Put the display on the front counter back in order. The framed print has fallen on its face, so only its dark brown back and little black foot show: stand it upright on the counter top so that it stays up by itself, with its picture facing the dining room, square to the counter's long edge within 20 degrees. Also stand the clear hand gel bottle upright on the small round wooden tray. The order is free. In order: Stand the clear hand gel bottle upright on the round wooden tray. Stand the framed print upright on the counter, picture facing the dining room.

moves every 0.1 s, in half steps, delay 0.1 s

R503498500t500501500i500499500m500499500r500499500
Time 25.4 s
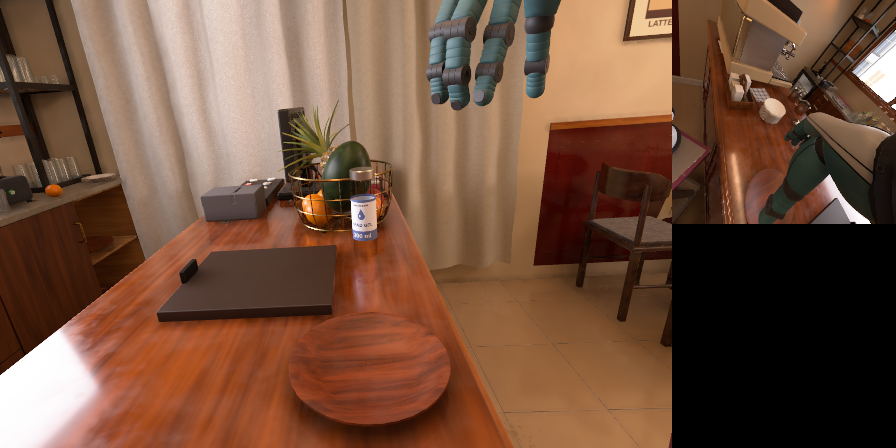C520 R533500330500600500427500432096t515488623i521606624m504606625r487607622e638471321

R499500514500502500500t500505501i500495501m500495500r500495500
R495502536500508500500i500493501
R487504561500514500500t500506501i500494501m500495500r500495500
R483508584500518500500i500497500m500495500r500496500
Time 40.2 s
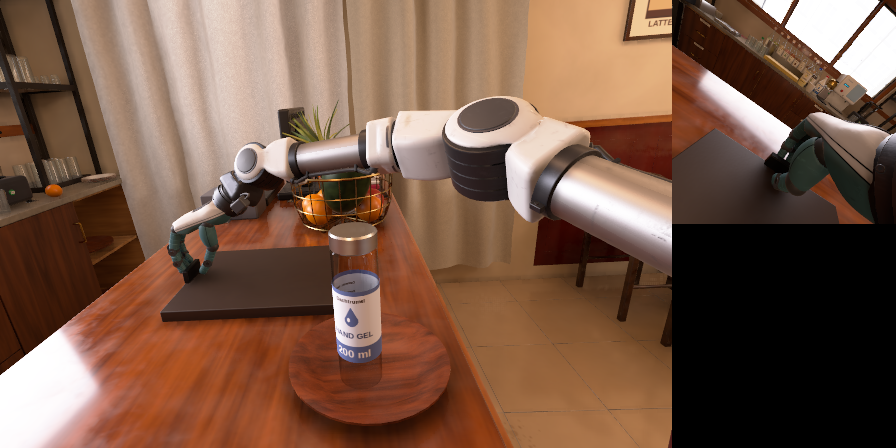C520 R425570406480598501402480503023t515529624i521566626m504567626r487567622e546517362

R581496499m500498499r500498500e578466514
R588496498498502501500i500498499e581466511
R590496496r500498500
R591496498m501497499
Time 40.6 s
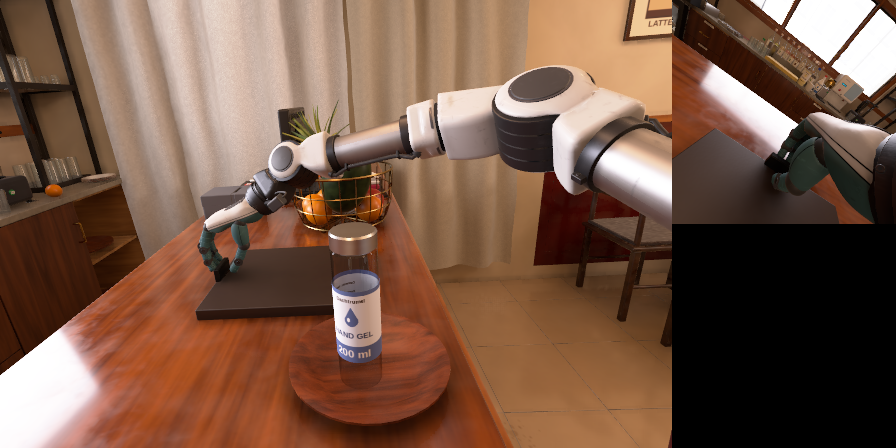C520 R441570405479598501402479504023t515529624i521567625m504567626r487567622e563509365

R591496498i500498500r500498499
R591496498i499497500r500497499
R588498498m500498499
R589496499
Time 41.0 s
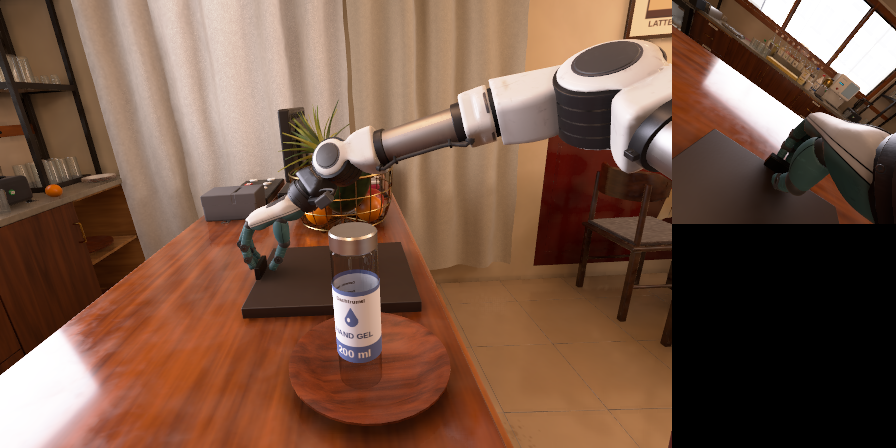C520 R458570405479598501402479504022t515529624i521566625m505566625r487566622e582504365

R584496499
R572496498r501499500
R561498497i501499499
R545498500
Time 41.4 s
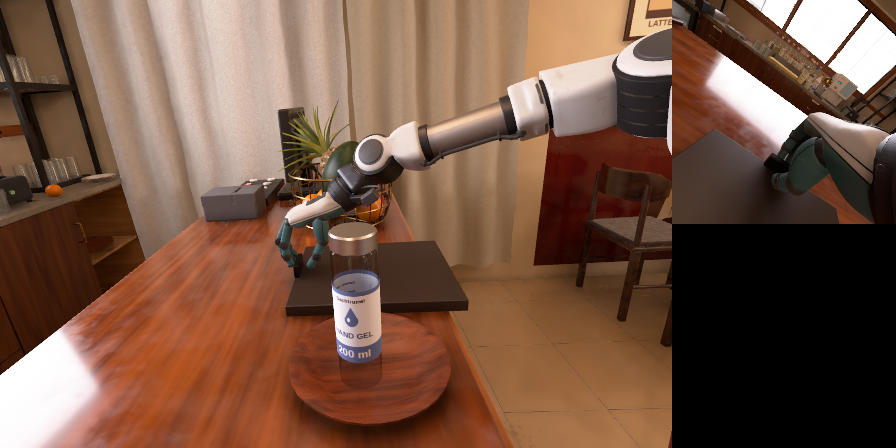C520 R476570404479598501402479504022t515529624i520565626m504565625r487565621e598502364

R533496501
R518496500m499499500
hold
Rr499500500
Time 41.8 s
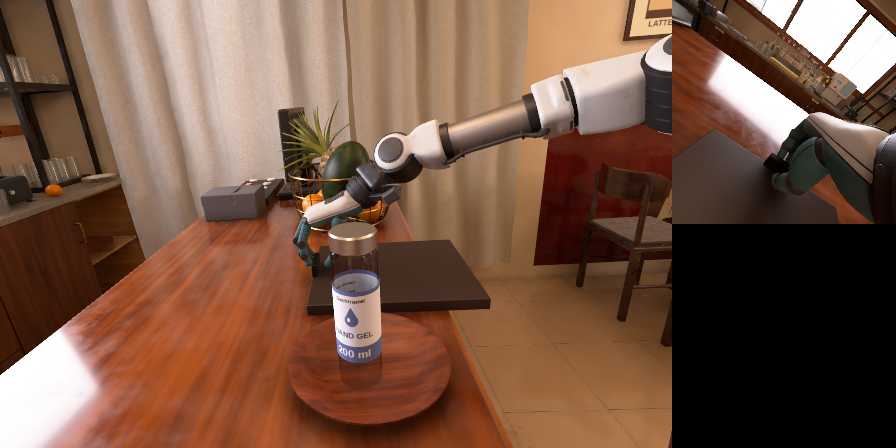C520 R484570404479598501402479504022t515529624i521565625m504565625r488565622e604502362

hold
R504494499t500494500i500506500m500506500r500507500
R507474499t500484500i500517500m500516500r500515500
R514454498500498503500t500485500m501515500r500515500
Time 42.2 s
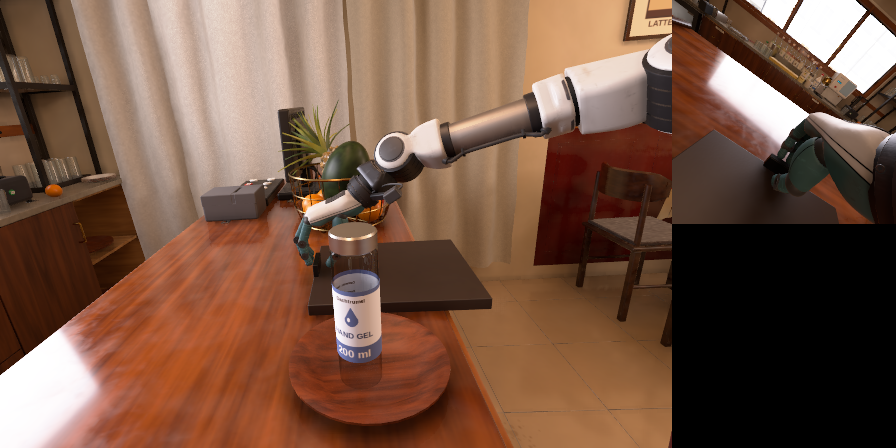C520 R485569404479598501402479504028t515525624i521568625m503568625r488569622e604502362

R538444498499498511500i500509500
R564448500498498523500
R582466500497496530500m500501500
R589486499498496534500
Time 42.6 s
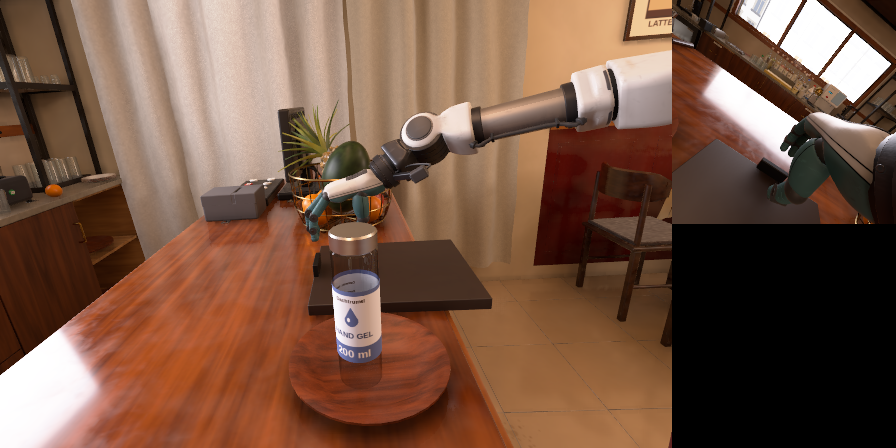C520 R494559404468595500405468503053t515513624i521581625m504581625r487582622e616503360

R595496500497496537500e619606481
R595498497497494537500e604596473
R594498498496494535500e590588467
R592498499496494535500e579582463
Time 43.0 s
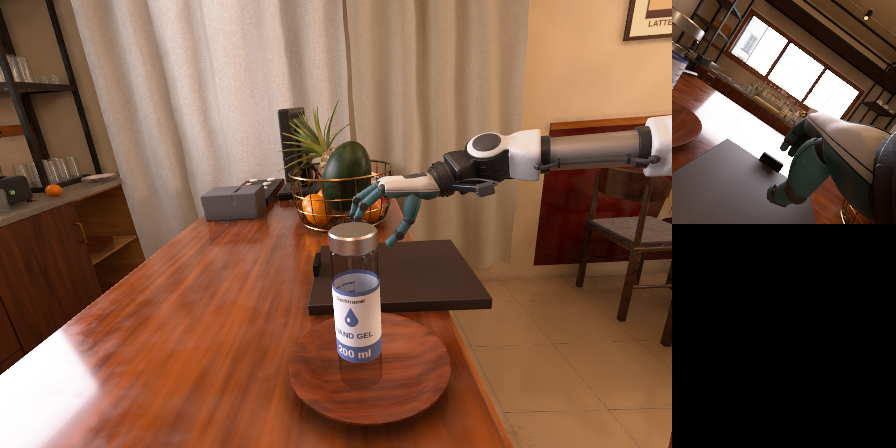C520 R513557403444583497417444500054t515512624i521581625m504581625r487582622e641523356

R591500498496494535500e567560461
R591502498496494535500e557528459
R587506499496496535500e542510463
R586508502497496537500e533506468
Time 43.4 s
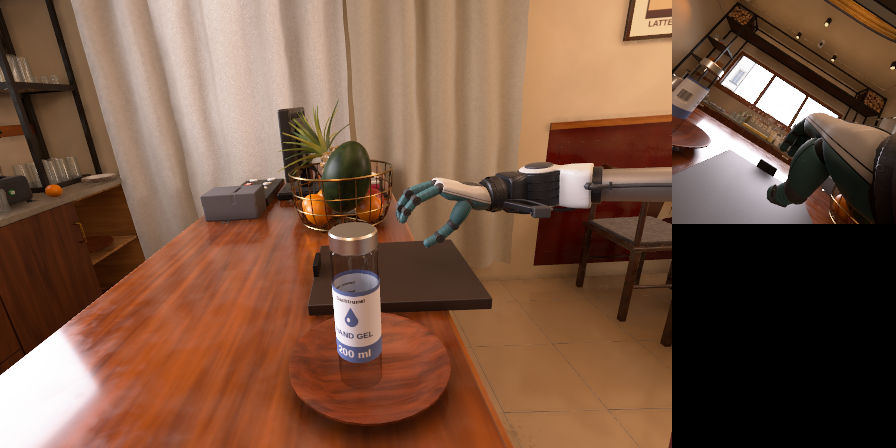C520 R533557403424565493435424499054t515512624i521581625m504581625r487582622e657536346

R582516503497494537500e521508479
R581522504497494537500e512510490
R573530505496494535500e500510500
R572538509496496535500e491510511
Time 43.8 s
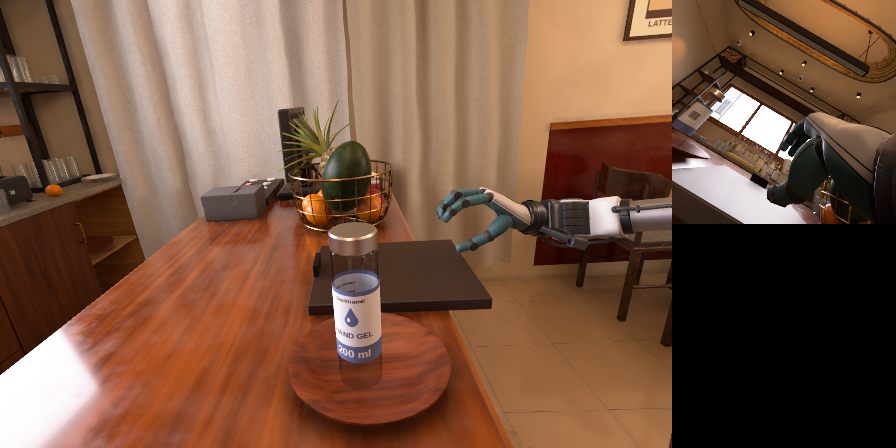C520 R550561403410541489459409498054t515512624i521581625m504581625r487582622e663538341

R564546510496496535500e478510524
R556550507498494534500e463510537
R535554504499494533500e447512549
R514554501498494528500e435512556
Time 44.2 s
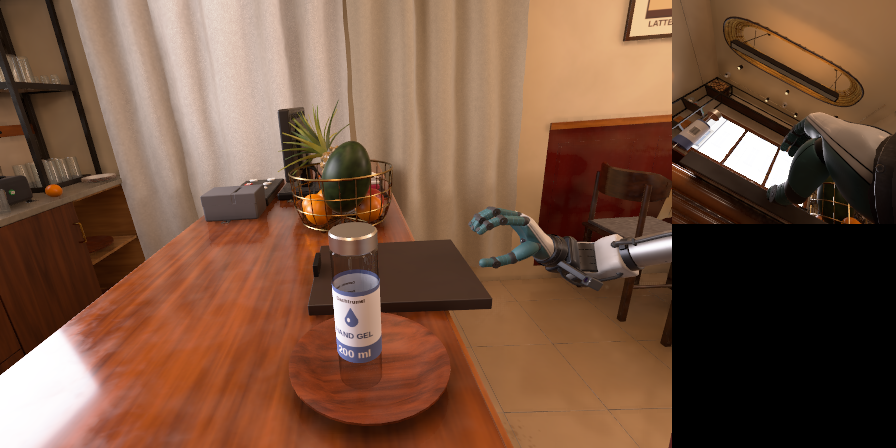C520 R563570405402516486484401499054t515512624i521581625m504581625r487582622e659540345

R496546498498494523500e434508552
R483534496499496514500e442506543
R486518496500498506500e464502526
R495506497500498503500e485500510
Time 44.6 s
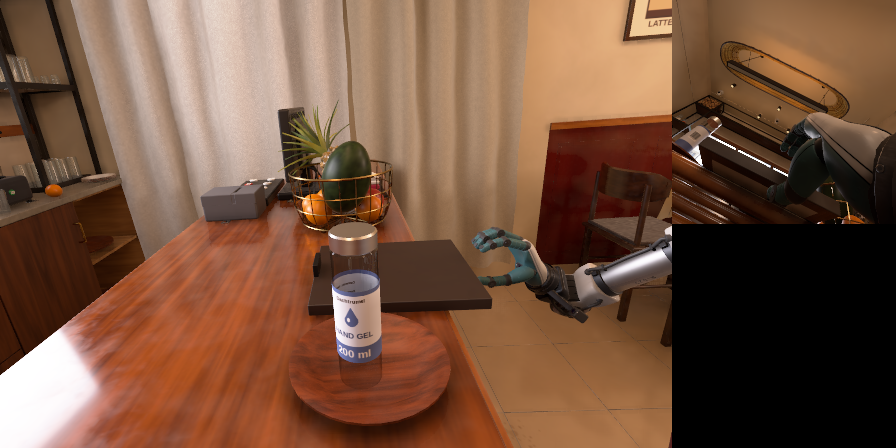C520 R562579405401501484499400500054t515512624i521581625m504581625r487582622e647542355

hold
hold
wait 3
R499498498
hold
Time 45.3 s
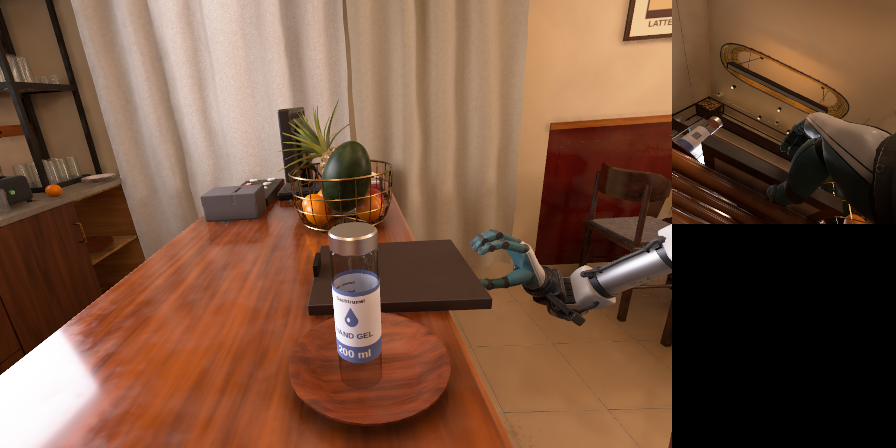C520 R561579405401500483500400500054t515512624i521581625m504581625r487582622e645542356

hold
hold
R486498496t500505500i500495500m500495500r500495500
R468498493
R458498491t500505500i500495500m500495500r500495500e481498511
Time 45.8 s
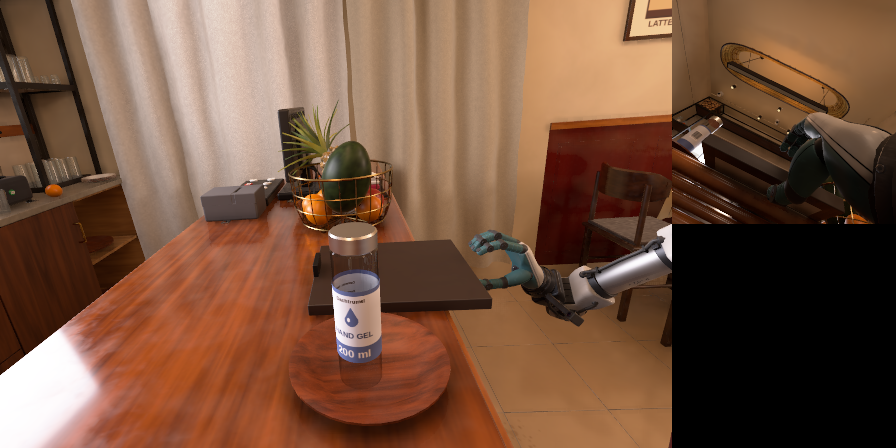C520 R560579404401500483500400500052t515513624i521580625m504580625r487581622e644542357

R455498491t500504500i500496500m500495500r500495500e478496514
R459498493t500504500i500496500m500495500r500495500
R471496494t500504500i500496500m500495500r500495500
R485496495t500504500i500496500m500496500r500495500
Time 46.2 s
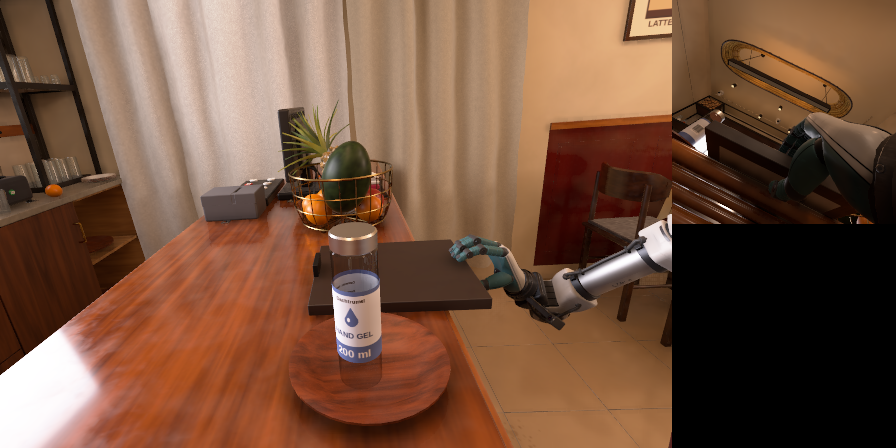C520 R550579403401500483500400500039t515519624i521573625m504573625r487574622e641542359

R496498498t500504500i500496500m500496500r500495500
Rt500505500i500496500m500496500r500495500
Rt500505500i500496500m500496500r500495500
Rt500505500i500496500m500496500r500495500
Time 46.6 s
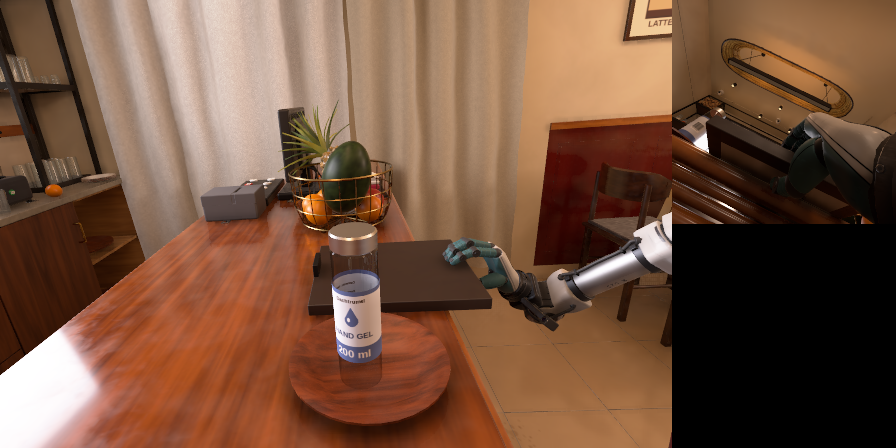C520 R548579402401500483500400500029t515524625i521568625m504567625r487567622e640543360

Rt500505500i500496500m500495500r500495500
Rt500505500i500496500m500495500r500499500
Rt500505500i500496500m500501500
Rt500505500i500501500
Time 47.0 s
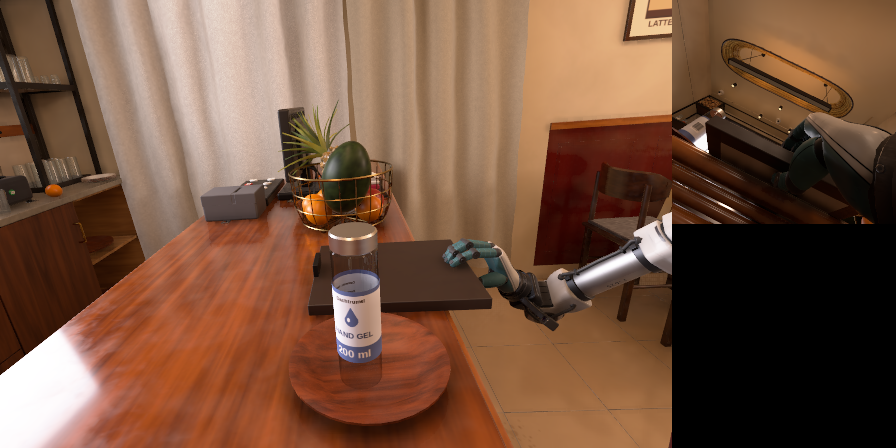C520 R548579402401500483500400500019t515530625i521564625m504563626r487563622e640542360

Rt501511496i499495498m500495498r500497499
R502496499499500498500t502522491i499487495m500491497r501495498
R500480500499500493500t503530486i499481493m500488496r501493498
R500464500499500487500m500490496r501494498
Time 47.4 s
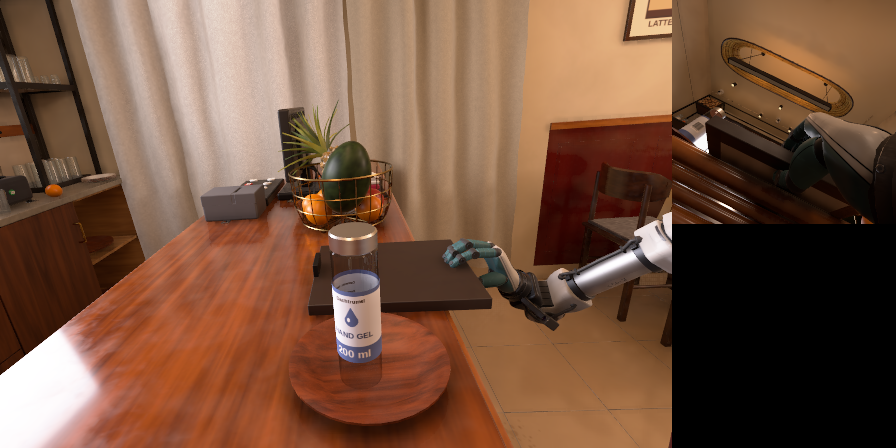C520 R548579402401501483499400501015t515532624i521562624m504562625r488563621e640542359

R497446500500500479500i499485495r500496499e499416490
R492430499500500473500
R486418499499500469500r500496499e505394472
R482414500497500466500e513404463
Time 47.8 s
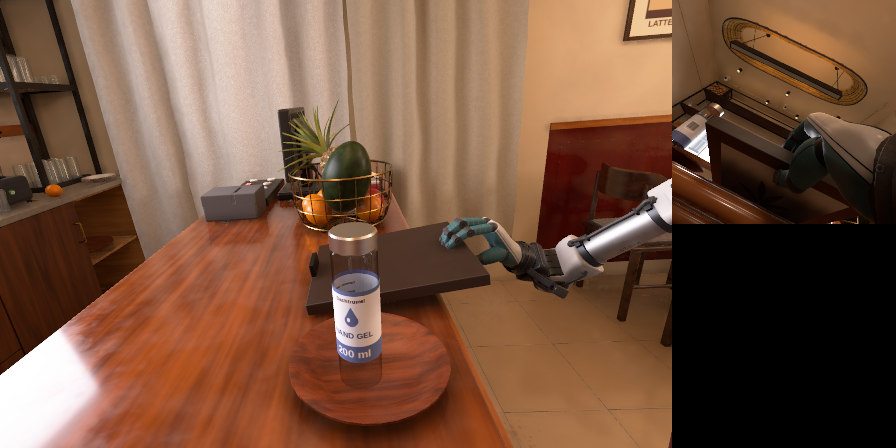C520 R546567402403518483481402500014t515532624i520561625m504562625r487562622e640525357

R476414500498500464500e510412460
R469414501498500464500e498412462
R462416502497500463500e474402464
R457420503497502463500
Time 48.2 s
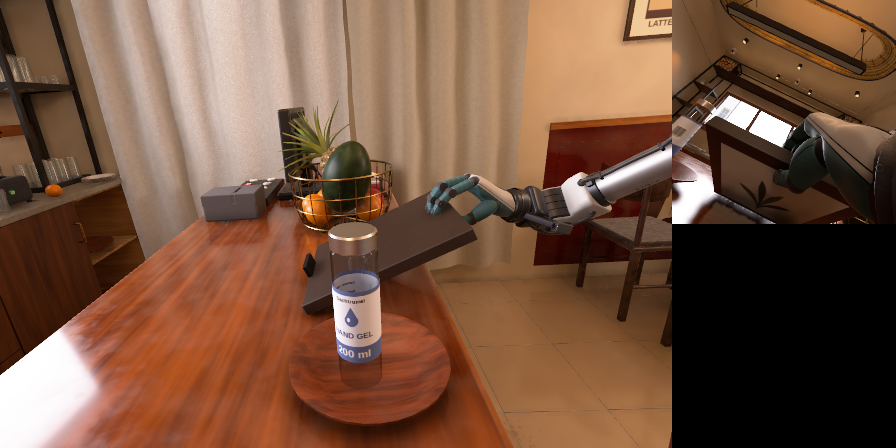C520 R539550402412544482455411502014t515532624i520561625m504562625r487562622e641505348

R452424502498502464500e450410470
R446428502498500464500e445422473
R442432503498498464500e428424478
R437434504500498463500
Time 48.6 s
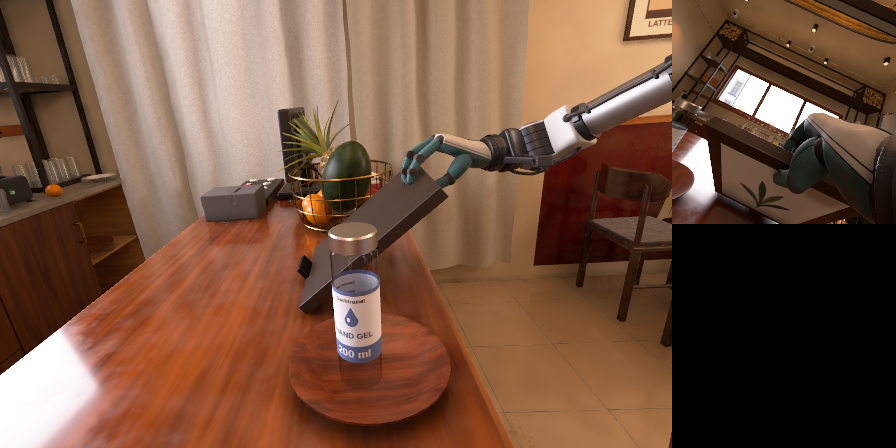C520 R528535403428567481432427503014t515532624i520561625m504562625r487562622e631485342

R436442505500500463500e424448486
R429444504500500463500e424462492
R426450503500498463500e423474500
R425458502500498466500e423486509
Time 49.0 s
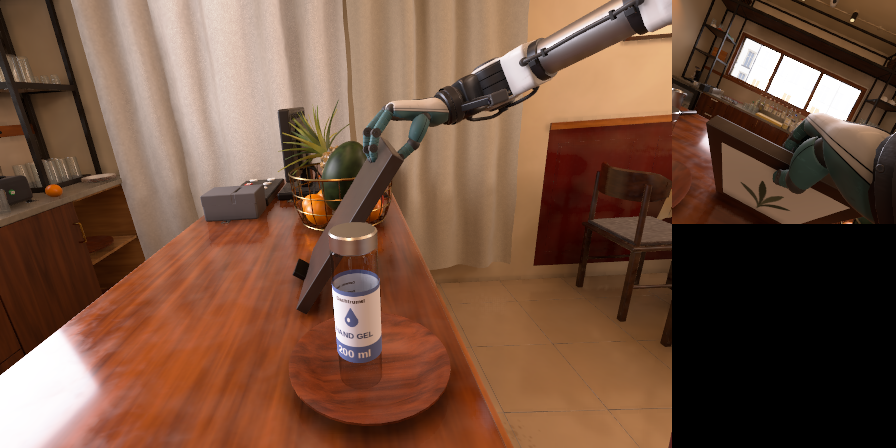C520 R514524404449584480414449502014t515533624i520562625m504562625r487562622e613472339

R419462501500500463500e419496517
R419468501500500463500e413508522
R419476501500498466500e409518526
R418482500500498466500e401526530
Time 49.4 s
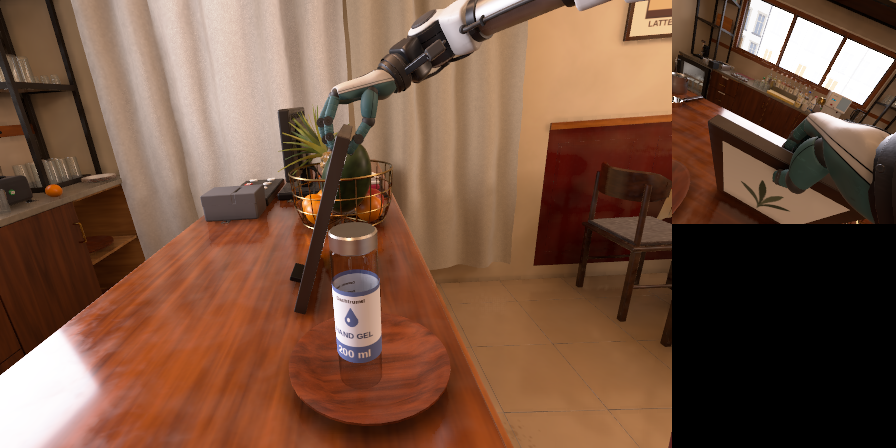C520 R499518405471594479404471501014t516533624i520562625m504562625r487561621e596471342

R431490499501500470500i500483494m501492497e410530528
R442496497502500475500e419532523
R458498497501500480500e434530518
R473500497499500487500e452524512
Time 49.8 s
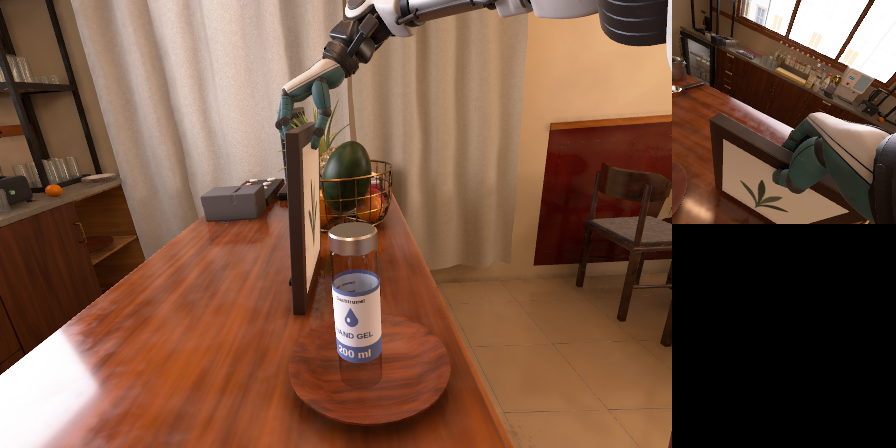C520 R482516405495598480400495500014t516533624i521562625m504562625r487561621e576477347

R487500498499500493500
hold
hold
hold
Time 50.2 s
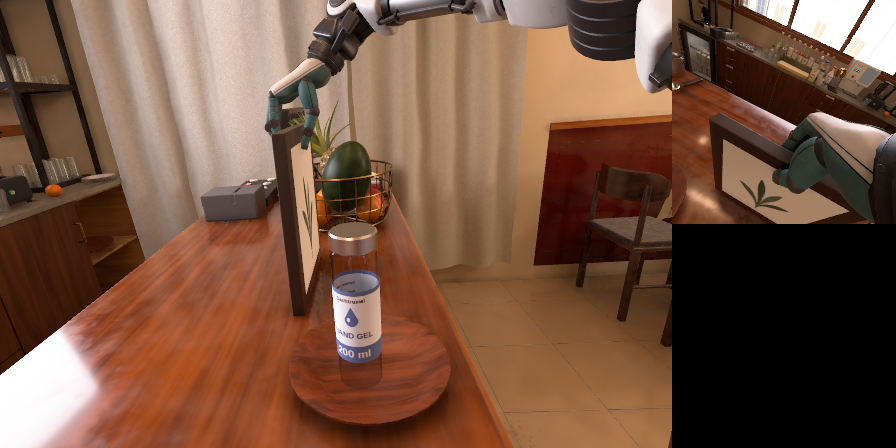C520 R479516405500598479400500501014t516533624i521562625m504562625r487561621e570479348

R503502497t500523491i499487495m500494497
Rt500508498i500496499m500498500r500499500e501508507
R502502496t500499500i500501500m500501500r500501500
R502502496t500497500i500503500m500503500r500503500e499510508
R502500496t500496500i500505500m500505500r500505500e498510507
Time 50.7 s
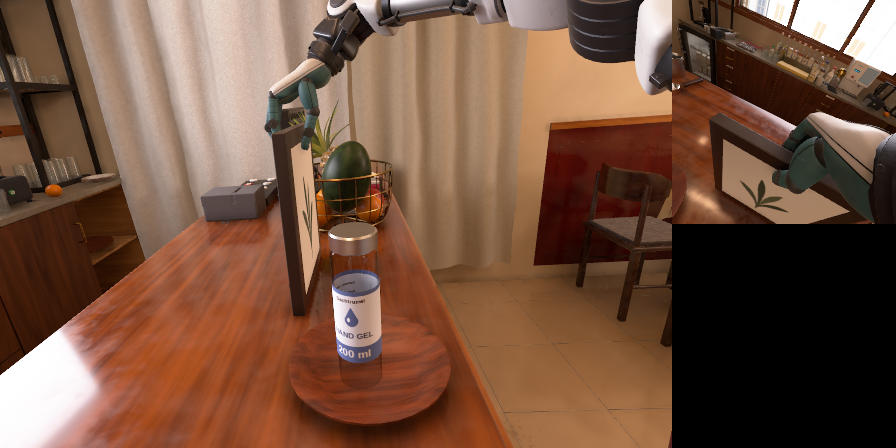C520 R479516405500598479400500501017t516531624i521563625m504563625r487562622e570480349

R504494499t500483500i500517500m500516500r500511500
R504476499500500506500t500473500i500527500m500524500r500525500
R507454499501500510500t500469500i500527500m500528500r501526501
R510436499500500516500i500517500m500520500r501520501
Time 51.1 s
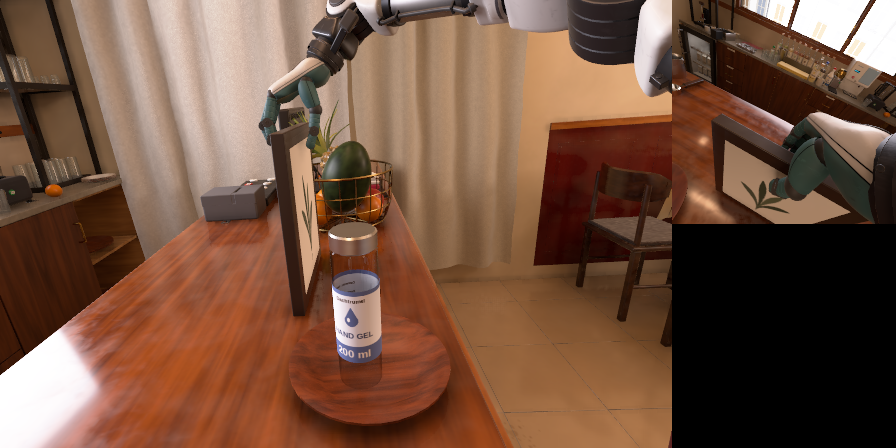C520 R479514404499598479400499501050t516515625i521581626m504579625r487576622e571480349

R518428500501500520500i500508500r500513499
R544434499501500523500t499498500
R570446498500500524500
R585462497500500521500
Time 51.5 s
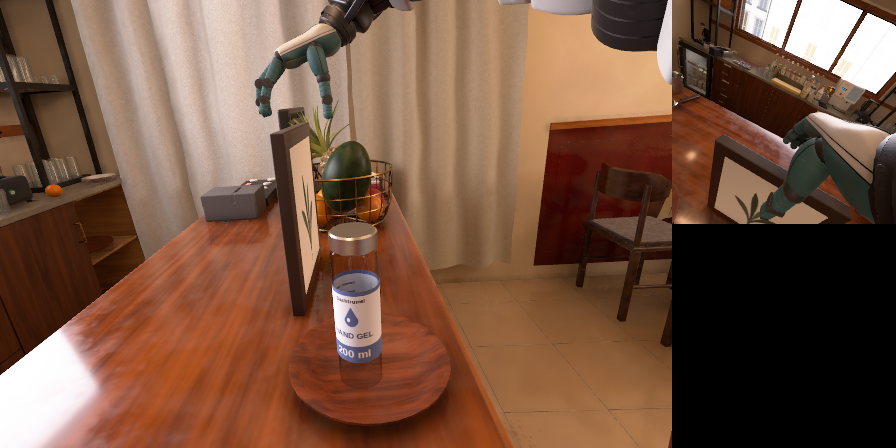C520 R482501404485597480401485500090t515494625i521599626m504599625r488599622e579477348

R584476496500500518500
R567484498500500516500e566490485
R550488499501500510500e542494487
R526494499e517498496
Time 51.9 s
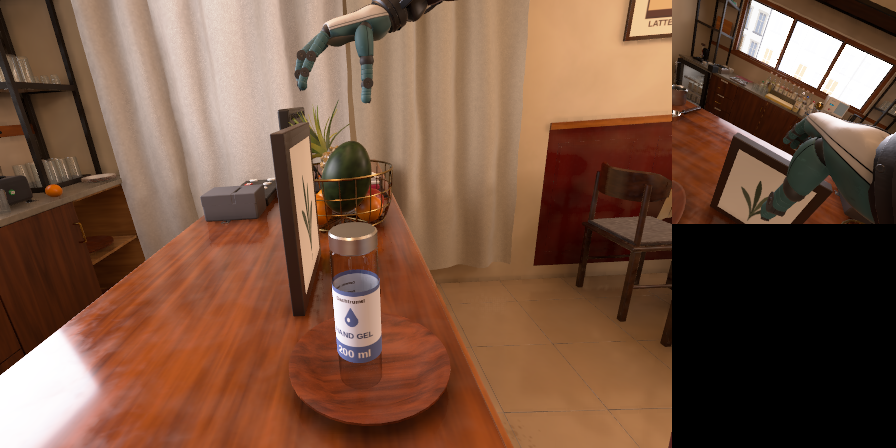C520 R499495404471594481404471500090t515495625i521599626m504599625r487600621e598473344

R510496499498500501500e501502502
hold
R503498500
hold
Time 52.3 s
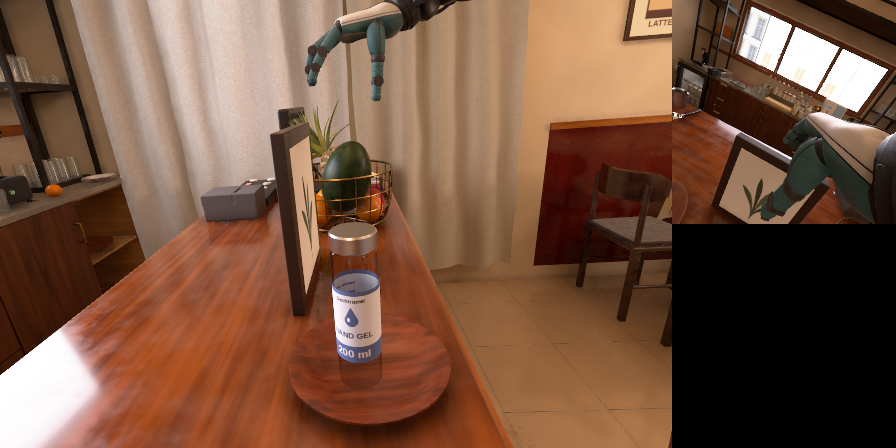C520 R501494403470593481405469500090t515495625i521599626m504599625r487600621e601473343

hold
R506496500
hold
hold
hold
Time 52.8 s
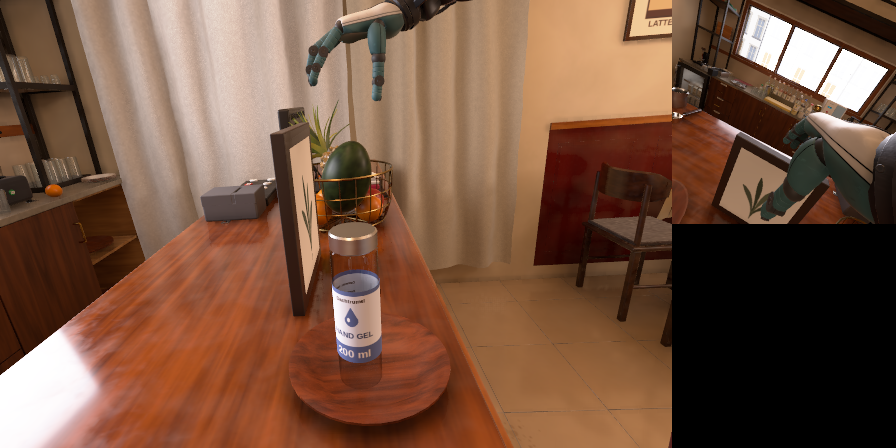C520 R502494404470593481405469500090t515495625i521599626m504599625r487600621e601473343

hold
hold
hold
hold
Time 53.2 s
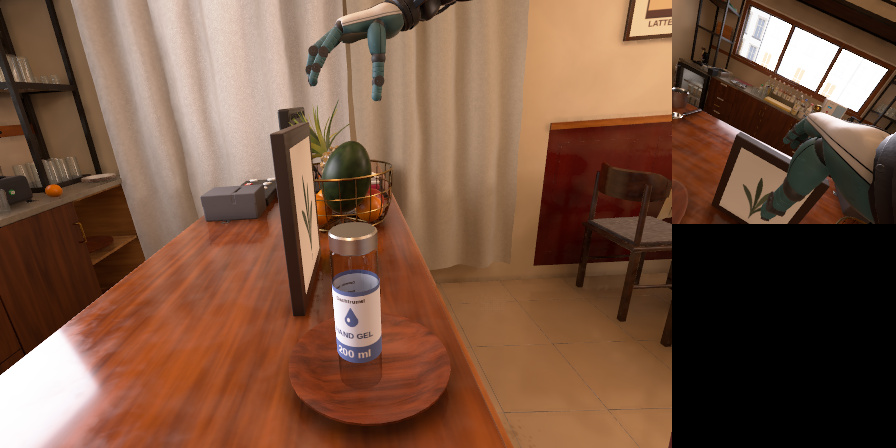C520 R502494404470593481405469500090t515495625i521599626m504599625r487600621e601473343

hold
hold
hold
hold
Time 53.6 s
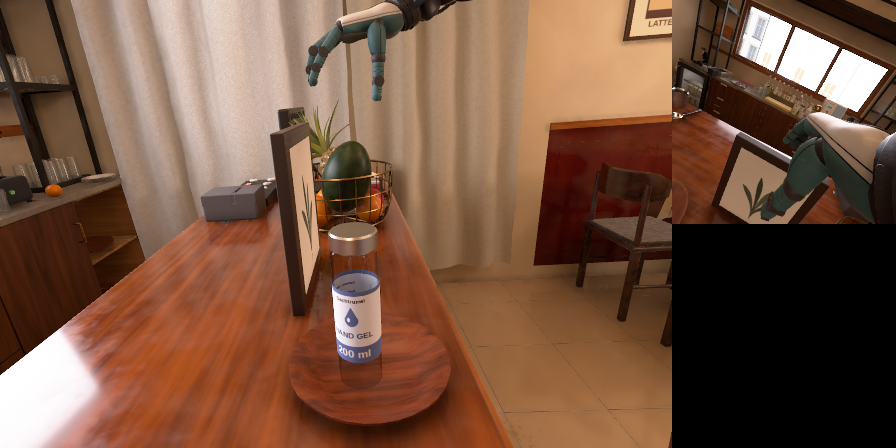C520 R502494404470593481405469500090t515495625i521599626m504599625r487600621e601473343

done
